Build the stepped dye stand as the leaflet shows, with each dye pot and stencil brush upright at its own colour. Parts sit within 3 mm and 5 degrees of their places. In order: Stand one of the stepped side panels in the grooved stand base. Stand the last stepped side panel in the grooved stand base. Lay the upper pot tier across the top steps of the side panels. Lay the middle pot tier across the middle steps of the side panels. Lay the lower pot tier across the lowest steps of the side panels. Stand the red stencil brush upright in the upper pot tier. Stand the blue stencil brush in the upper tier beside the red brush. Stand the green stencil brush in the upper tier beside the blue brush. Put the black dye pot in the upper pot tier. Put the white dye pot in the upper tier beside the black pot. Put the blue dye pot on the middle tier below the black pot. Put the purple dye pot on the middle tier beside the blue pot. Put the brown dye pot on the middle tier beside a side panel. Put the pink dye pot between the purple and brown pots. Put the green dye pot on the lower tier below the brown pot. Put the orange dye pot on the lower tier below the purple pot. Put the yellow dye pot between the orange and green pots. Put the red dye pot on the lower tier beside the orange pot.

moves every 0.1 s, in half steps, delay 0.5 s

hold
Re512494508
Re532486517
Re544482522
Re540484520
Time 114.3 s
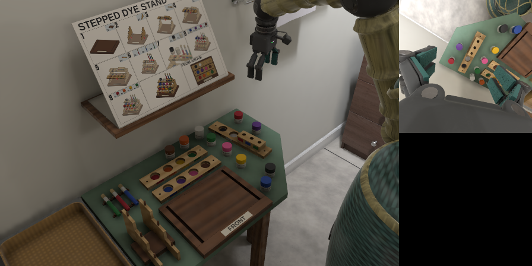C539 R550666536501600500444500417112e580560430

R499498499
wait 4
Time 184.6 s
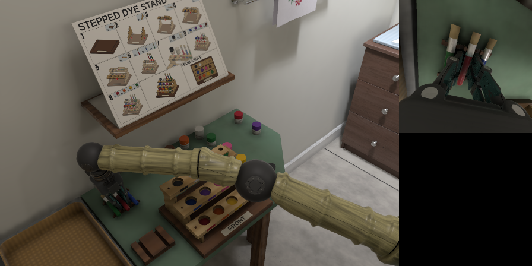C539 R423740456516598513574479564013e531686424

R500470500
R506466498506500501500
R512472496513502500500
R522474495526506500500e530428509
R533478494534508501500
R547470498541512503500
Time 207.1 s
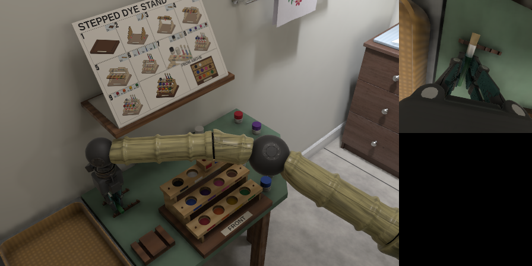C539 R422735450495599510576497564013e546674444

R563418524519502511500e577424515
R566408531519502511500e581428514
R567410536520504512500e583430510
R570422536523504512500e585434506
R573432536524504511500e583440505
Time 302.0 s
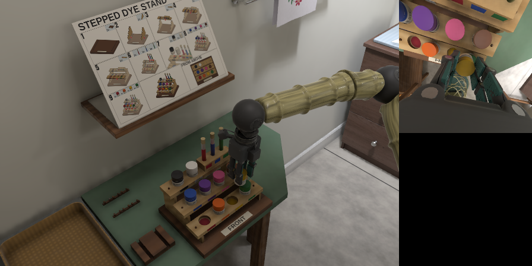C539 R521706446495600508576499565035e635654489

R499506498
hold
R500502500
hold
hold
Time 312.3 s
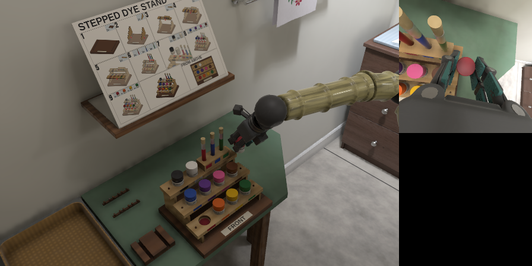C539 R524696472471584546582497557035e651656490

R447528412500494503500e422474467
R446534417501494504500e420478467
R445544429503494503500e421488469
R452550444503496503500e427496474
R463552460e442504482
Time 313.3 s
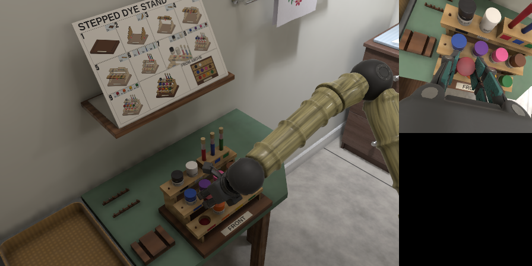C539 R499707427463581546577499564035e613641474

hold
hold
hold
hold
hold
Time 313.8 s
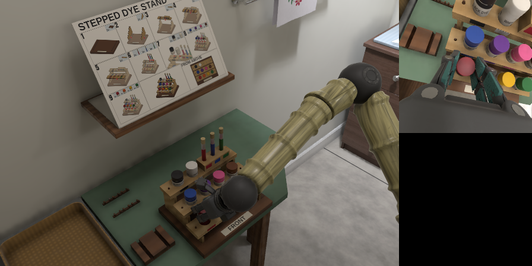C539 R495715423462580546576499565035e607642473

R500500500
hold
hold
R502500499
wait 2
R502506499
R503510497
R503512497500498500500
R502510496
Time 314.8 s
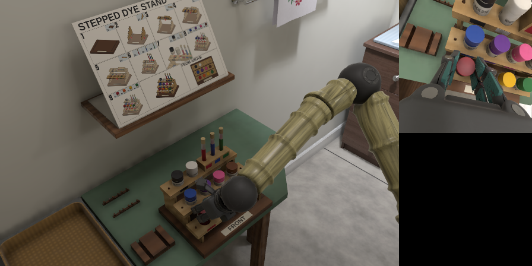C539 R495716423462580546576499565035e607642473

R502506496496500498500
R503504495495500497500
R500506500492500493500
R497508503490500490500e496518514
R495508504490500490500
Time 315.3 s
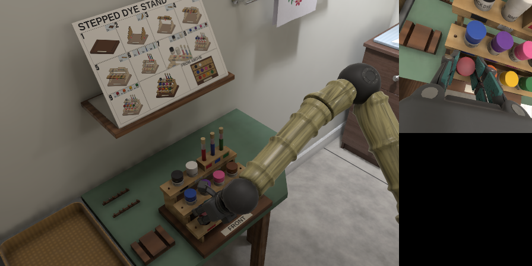C539 R496718423461580546576499565035e607643473

R497508503492500493500
R498504501
R498504501
hold
hold
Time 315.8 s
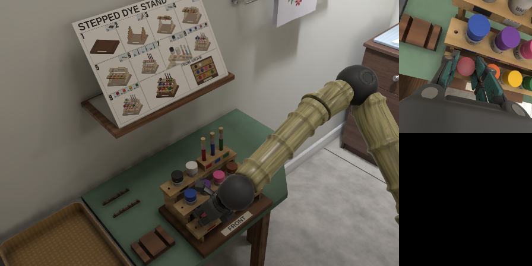C539 R496720423467586539576499565035e606646475

R500500500500500500510
R500500500500500500507
hold
hold
R503492495
R508478488
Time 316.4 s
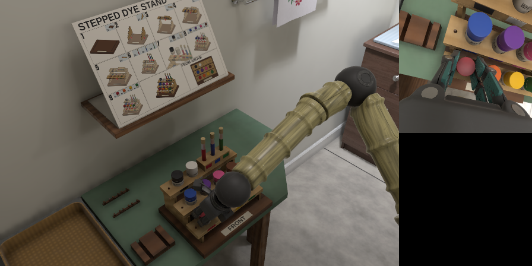C539 R495721423468587538576500565035e606647476

R513460482
R520442474e516478487
R522426467e517472483
R523414461e520464477
R523408458e519460472
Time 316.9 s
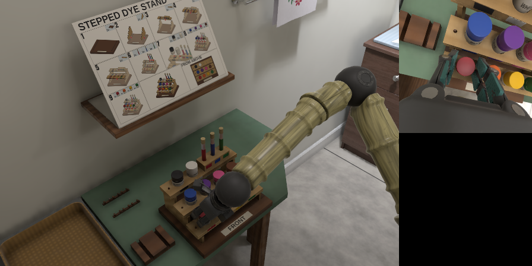C539 R496720423468587538576500565042e607645475

R523408458e517460471
R521418462e516464472
R516436469e512474477
R509454480e507482484
R504472489
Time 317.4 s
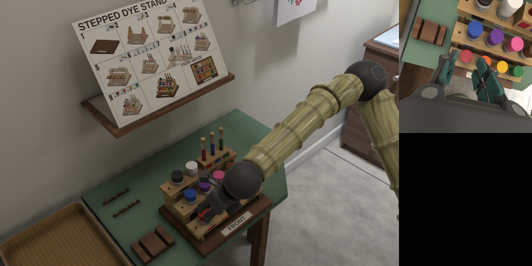C539 R501701414468587538576500565042e612637470

R502488493
R502496496
R502498499
R500498500
hold
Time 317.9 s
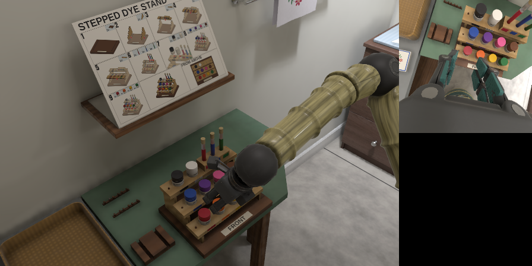C539 R506683407468587538576500565042e615630464

hold
hold
hold
hold
hold
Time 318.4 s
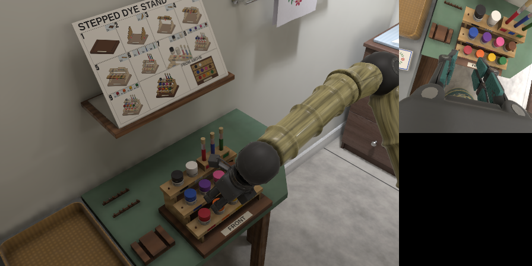C539 R506682406468587538576500565042e615630464

hold
hold
hold
hold
hold
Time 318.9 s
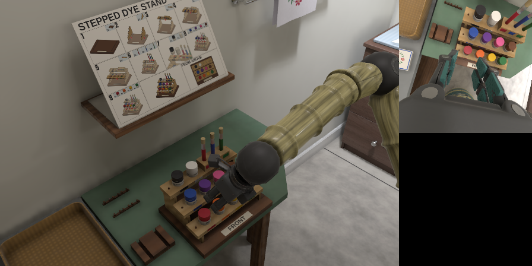C539 R506682406468587538576500565042e615630464

done
